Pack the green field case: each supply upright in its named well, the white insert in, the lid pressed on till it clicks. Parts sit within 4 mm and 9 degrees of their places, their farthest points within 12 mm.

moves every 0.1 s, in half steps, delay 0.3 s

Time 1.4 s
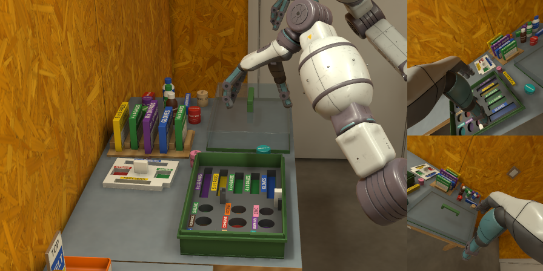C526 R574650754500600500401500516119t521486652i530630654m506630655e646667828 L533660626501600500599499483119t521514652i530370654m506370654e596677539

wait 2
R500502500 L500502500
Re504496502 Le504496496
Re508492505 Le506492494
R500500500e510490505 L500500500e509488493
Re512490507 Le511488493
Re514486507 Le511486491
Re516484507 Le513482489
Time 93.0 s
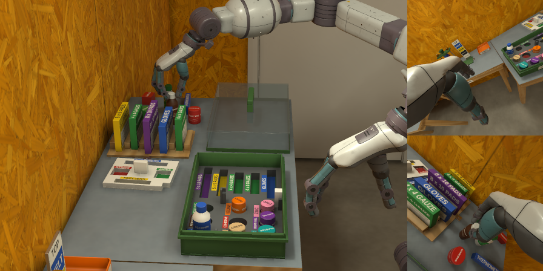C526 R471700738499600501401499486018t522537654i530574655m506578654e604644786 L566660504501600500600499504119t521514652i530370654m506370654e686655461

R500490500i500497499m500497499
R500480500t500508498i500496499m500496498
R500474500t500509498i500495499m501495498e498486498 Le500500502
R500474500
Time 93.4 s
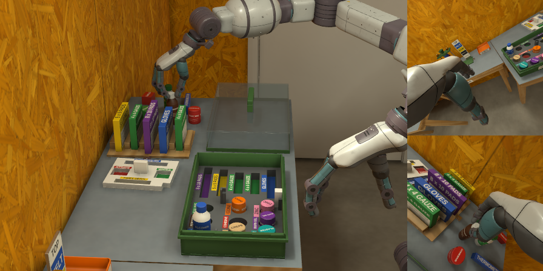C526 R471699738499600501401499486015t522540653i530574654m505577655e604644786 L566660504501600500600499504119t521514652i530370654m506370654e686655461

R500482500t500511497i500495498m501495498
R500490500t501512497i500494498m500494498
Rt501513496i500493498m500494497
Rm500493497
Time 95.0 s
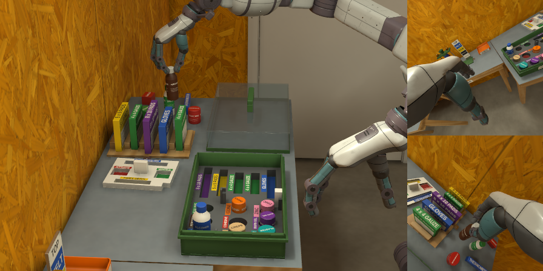C526 R472674731499600501401499485013t522541653i530573654m506577655e603635783 L566660504501600500600499504119t521514652i530370654m506370654e686656461

R517482391
R518488389500496500500
R518492389e468478466
R518494389500498500500e465474460
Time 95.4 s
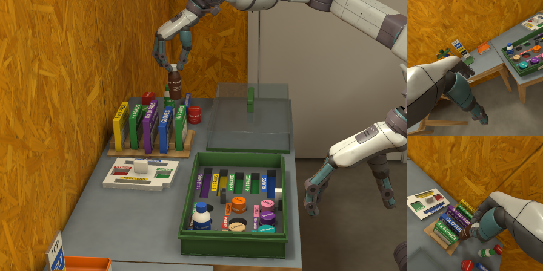C526 R476666712499600501401499484013t522541653i530573654m506577655e598628778 L566660504501600500600499504119t521514652i530370654m506370654e685656461

R520496389500496500500
R520498389e457502459
R518502389
R518502389500498502500
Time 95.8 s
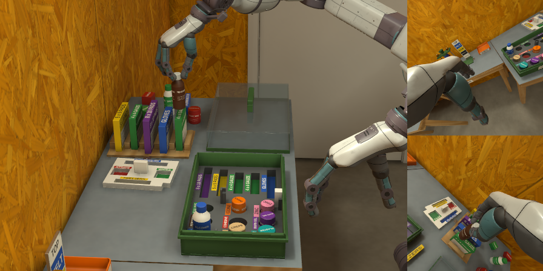C526 R479664688498600502402498483013t522541653i530573654m506577655e591624771 L565660504501600500600499504119t521514652i530370654m506370654e685656461

R520504389500496502500m501492497e460484445
R519504391e460484441
R520508389500498500500e458484435
R518510389500498502500e460484433
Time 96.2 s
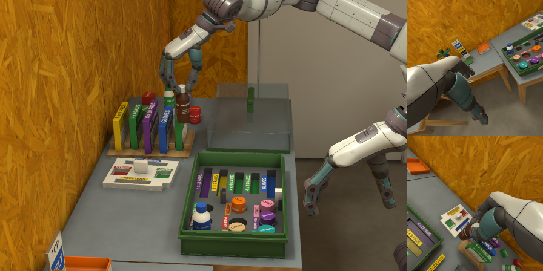C526 R484664661497600502402498480013t522541653i530573654m506577655e581623760 L565660504501600500600499504119t521514652i530370654m506370654e685656461

R518512389500496502500e461486429
R519514391e463488427
R517516391e463492423
R517516391500498502500e465492419
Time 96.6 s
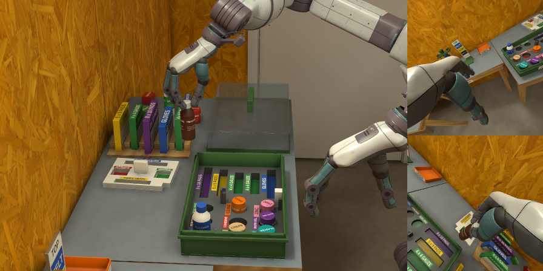C526 R488666637497600502402497479013t522541653i530573654m506577655e573619747 L565660504501600500600499504119t521514652i530370654m506370654e685656461

R517520391500496502500e467494418
R519522393e470498416
R519528393500498502500e472502414
R517534397500498502500e474506414
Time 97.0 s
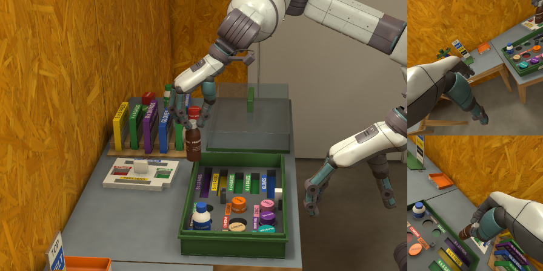C526 R492670614496600502403497477013t522541653i530573654m506577655e565617730 L565660504501600500600499504119t521514652i530370654m506370654e685656461

R514540409e477512422
R513546423498498502500e481518433
R510550445e485522455
R506546464e488522469
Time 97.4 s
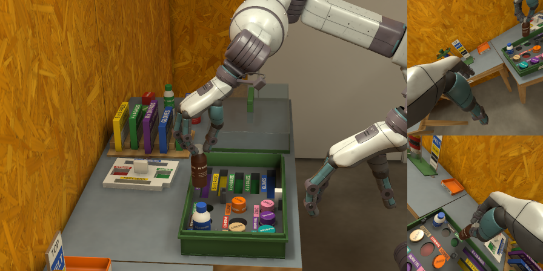C526 R496676591496600502403496475013t522541653i530573654m506577655e558617711 L566660503501600500600499504119t521514652i530370654m506370654e685656461

R503538482500498500500e491518479
R503530492
R500518498
R500512500
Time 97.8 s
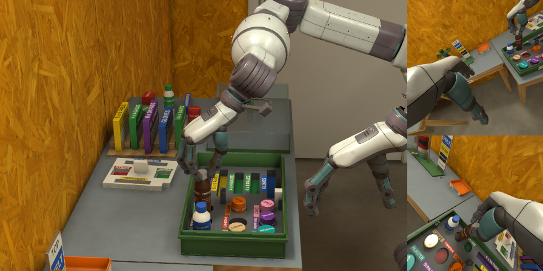C526 R498687580495600502403496474013t522541653i530573654m506577655e555621700 L565660503501600500600499504119t521514652i530370654m506370654e685656461

R502508502
hold
R500500500
hold
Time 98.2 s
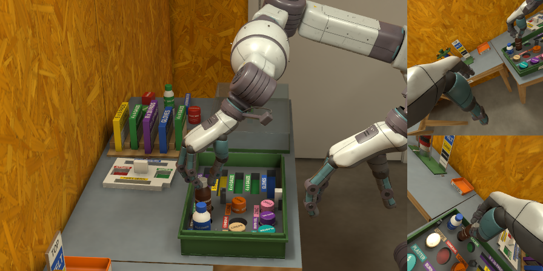C526 R498691580495600502404496474013t522541653i530573654m506577655e554624699 L566660504501600500600499504119t521514652i530370654m506370654e685656461

hold
Ri499494498m500491496
hold
R500504500
R500508498498502502500
R500512498
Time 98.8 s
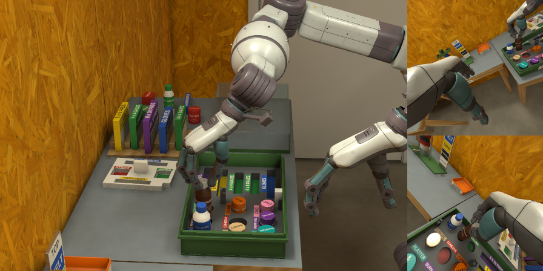C526 R498691580495600502404496474013t522541653i530573654m506577655e554624699 L566660504501600500600499504119t521514652i530370654m506370654e685656461

R500510500
R502512502
R502514500
R500516500
